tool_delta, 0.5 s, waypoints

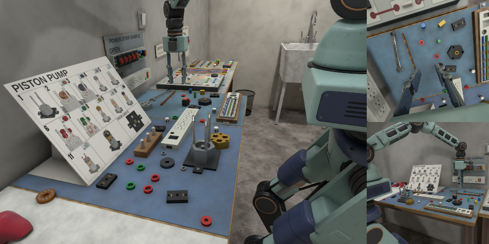R -36 256 978, 1 100 -2, 96 -1 -29, 46. Base. Camera 368, -1 44 90, 100 3 0

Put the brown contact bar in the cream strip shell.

R520436534502502500500 B500500500
